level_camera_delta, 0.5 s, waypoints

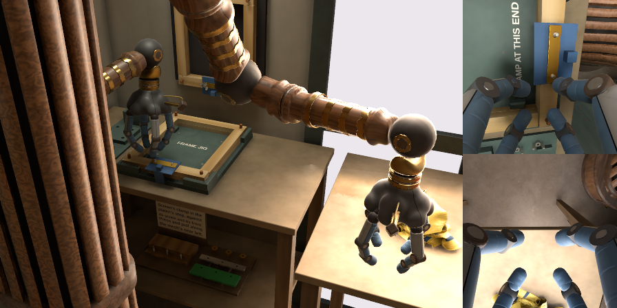R 326 760 838, 0 100 0, -38 0 93, 65, tips 0 -42 179, 42 0 179, 0 42 179, -42 0 179. L -257 810 1374, -6 98 -17, 40 -14 -91, 48, tips 0 37 182, 31 0 180, 0 -31 180, -28 0 179. Base. Camera 895, -1 52 85, 100 1 0

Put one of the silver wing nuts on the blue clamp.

R497497502500500500501t500500500i499500500m500500500r500500500 L392507577515503495477t500485497i492500499m500508499r505500500 B500501501
